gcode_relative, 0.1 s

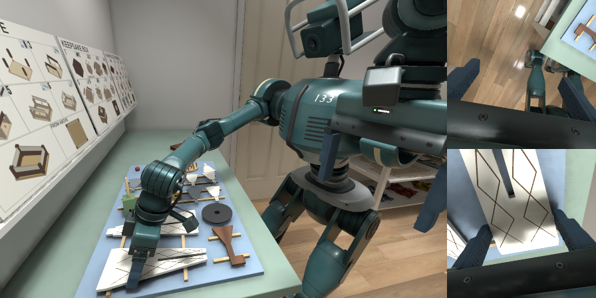R 605 32 817, 30 -9 -95, 29 96 0, 86. L 332 301 1072, 0 0 -100, 0 -100 0, 110. Base. Camera 612 413 1209, -46 -82 -34, -88 48 4

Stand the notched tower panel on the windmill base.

T1 G91 G1 X1.5 Y11.6 Z8.6 A5.7 B-0.9 C1.4 S76.3
